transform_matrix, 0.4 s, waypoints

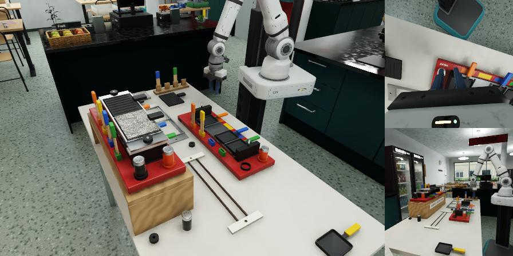R 91 -350 142, 0 0 -100, 78 62 0, 24. Base. Camera 1238 -736 719, -81 19 -56, 23 97 0
matrix: -0.623 0.782 0.001 0.091 0.782 0.623 0.001 -0.350 0.000 0.002 -1.000 0.142; gripper: 0.024
base: 0.000 0.000 0.000

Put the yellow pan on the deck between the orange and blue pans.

matrix: -0.621 0.784 0.001 0.092 0.784 0.621 -0.004 -0.350 -0.004 -0.002 -1.000 0.141
base: 0.092 -0.003 -0.047
